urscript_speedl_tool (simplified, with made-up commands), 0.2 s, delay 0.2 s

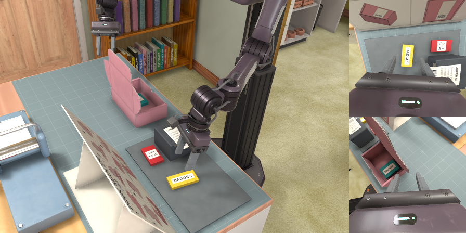R -253 669 1218, 0 78 -63, -100 3 4, 44. L 55 739 712, -24 97 -10, -39 0 92, 62. Base. Camera 1711, 2 63 78, 100 -4 0

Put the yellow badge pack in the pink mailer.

right: speedl(in_tool([0.000, 0.000, 0.000, 0.00, 0.00, 0.00]), a=5)
right: rq_move(152)
left: speedl(in_tool([-0.046, -0.003, 0.165, 0.00, 0.00, 0.00]), a=5)
left: rq_move(97)
set_base([0.000, 0.000, 0.00])
